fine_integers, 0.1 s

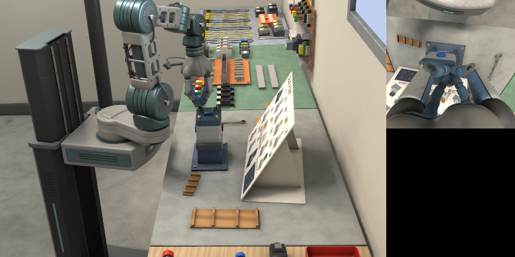R 303 147 1004, 6 -5 -100, 46 89 -2, 6, tips 0 -13 158, 12 0 158, 0 13 158, -13 0 157. Base. Camera 767 -1436 1713, -27 86 -44, 96 27 -5
30286,14731,100417,7284,29784,-540,625,0,-1255,15790,1237,0,15812,0,1270,15773,-1272,0,15715,0,0,0

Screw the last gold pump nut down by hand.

30285,14723,100412,-576,30711,-841,391,0,-1093,15676,1093,0,15698,0,1179,15727,-1198,0,15689,0,1,2
